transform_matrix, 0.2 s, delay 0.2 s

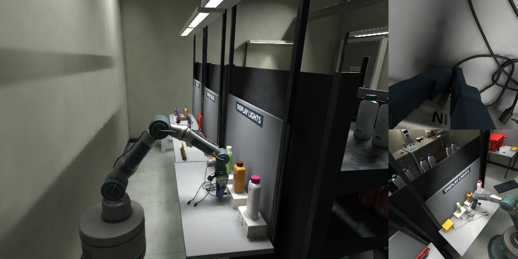R 468 -383 23, 4 5 -100, 58 81 7, 4. Base. Camera -543 -1043 776, 73 62 -29, 65 -76 2
matrix: -0.812 0.582 0.043 0.468 0.583 0.811 0.049 -0.383 -0.006 0.065 -0.998 0.023; gripper: 0.004
base: 0.000 0.000 0.000

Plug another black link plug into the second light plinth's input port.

matrix: -0.813 0.581 0.048 0.476 0.583 0.812 0.044 -0.390 -0.013 0.064 -0.998 0.025; gripper: 0.000
